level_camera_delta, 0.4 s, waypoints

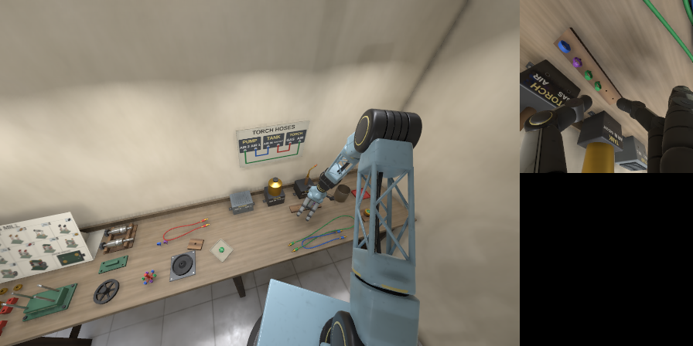R 306 919 654, -23 96 15, -42 4 -91, 41, tips 0 -37 173, 30 114 166, 0 28 174, -30 116 164. Base. Head 15 45. Camera 1828, 0 71 71, 100 0 0

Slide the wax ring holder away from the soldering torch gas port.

R458525504494446496526t500490500i500511491m500516502r500509493 B500500500
